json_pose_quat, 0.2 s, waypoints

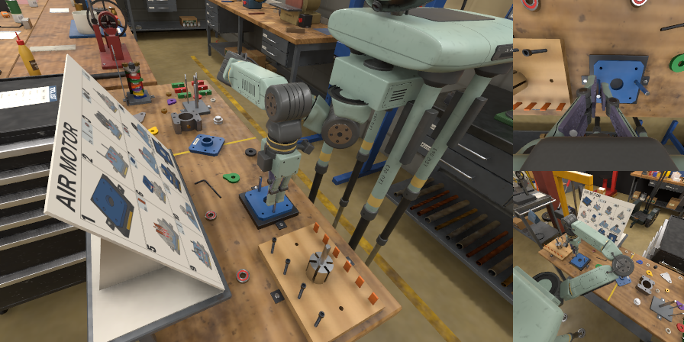R 537 129 66, 0 1 -100, -1 -100 -1, 6. Base. Camera 812 504 524, -39 -66 -64, -89 46 7
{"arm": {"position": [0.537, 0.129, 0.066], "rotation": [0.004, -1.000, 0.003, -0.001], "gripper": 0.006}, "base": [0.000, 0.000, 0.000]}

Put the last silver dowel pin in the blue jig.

{"arm": {"position": [0.537, 0.129, 0.058], "rotation": [0.004, -1.000, 0.003, 0.000], "gripper": 0.000}}
